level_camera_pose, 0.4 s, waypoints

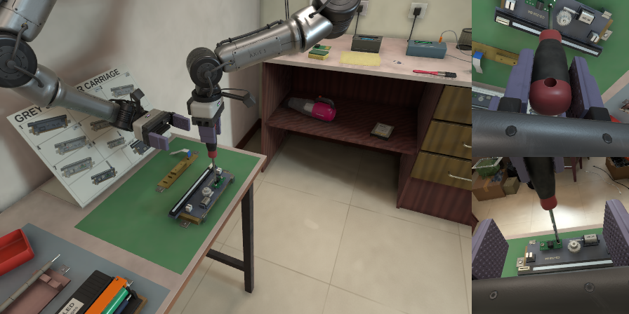R -181 431 698, 90 9 -43, -43 0 -90, 94. L -81 414 662, 0 100 -1, -25 -1 -97, 32. Base. Camera 621, -2 60 80, 100 4 0
R455608425590509457457500410094 L480604415500600499475499403032 B500500500

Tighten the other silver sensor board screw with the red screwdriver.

L480604416500600499408500461000
